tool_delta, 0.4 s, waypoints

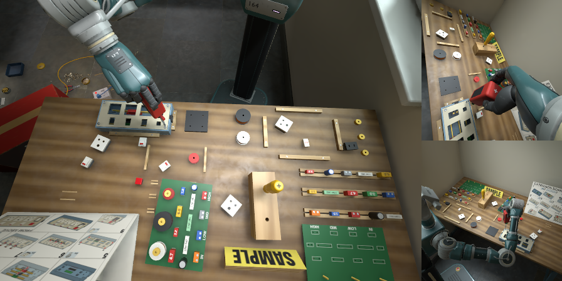R -155 424 265, 1 100 -2, 68 -2 -73, 38, tips 15 18 124, 23 71 126, 6 71 126, -10 43 56, -22 42 51. Base. Camera 667, 0 95 33, 100 -1 0

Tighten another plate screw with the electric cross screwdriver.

R501500500501500492485t500510498i499494499m500495498r500500500l501500500 B500500500
